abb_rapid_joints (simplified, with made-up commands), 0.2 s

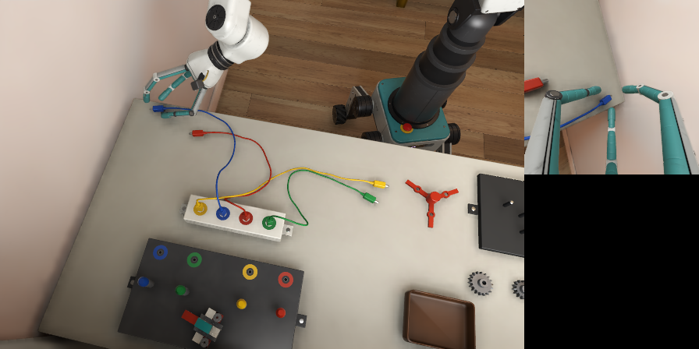R joints 77 126 -98 108 -150 54 -20, 169 -870 817, 9 -80 -59, -83 -39 40, 48, tips 0 -30 199, 27 15 200, -26 15 199. Torso joints 255. Base. Camera 690 -656 1556, -38 3 -93, 11 99 -1
MoveAbsJ [77.0,125.7,-98.5,108.2,-150.0,54.4,-19.6], v10, fine, tool0;
g_MoveTo 47.7;
Set_thumb [0.0,-30.3,199.3];
Set_index [26.6,15.2,199.5];
Set_middle [-25.9,14.8,199.3];
Set_torso [255.2];
Set_base [0.0,0.0,0.0];

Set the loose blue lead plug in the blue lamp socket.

MoveAbsJ [77.1,125.5,-98.5,108.1,-149.8,54.7,-19.5], v10, fine, tool0;
g_MoveTo 46.9;
Set_thumb [0.0,-29.6,199.5];
Set_index [26.3,15.2,199.5];
Set_middle [-25.0,14.4,199.3];
Set_base [-0.1,-0.2,0.0];
